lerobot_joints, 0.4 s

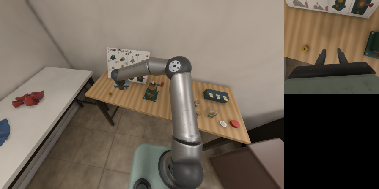R joints -7 51 57 94 -72 56 -100, 520 397 104, 36 6 -93, 18 -98 1, 38. Torso joints 550. Base. Head 9 51. Camera 7 161 695, 62 9 -78, 15 -99 0
{"j1.pos": -6.8, "j2.pos": 51.5, "j3.pos": 56.7, "j4.pos": 94.3, "j5.pos": -72.3, "j6.pos": 56.0, "j7.pos": -99.6, "grip.pos": 35, "t1.pos": 550.1, "forward.pos": 0.0, "left.pos": 0.0, "turn_left.pos": 0.0, "pan.pos": 8.7, "tilt.pos": 51.3}

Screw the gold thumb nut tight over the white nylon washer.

{"j1.pos": -19.4, "j2.pos": 66.9, "j3.pos": 59.3, "j4.pos": 67.2, "j5.pos": -62.7, "j6.pos": 69.4, "j7.pos": -122.9, "grip.pos": 37, "t1.pos": 549.8, "forward.pos": 0.0, "left.pos": 0.0, "turn_left.pos": 0.0, "pan.pos": 8.7, "tilt.pos": 51.3}
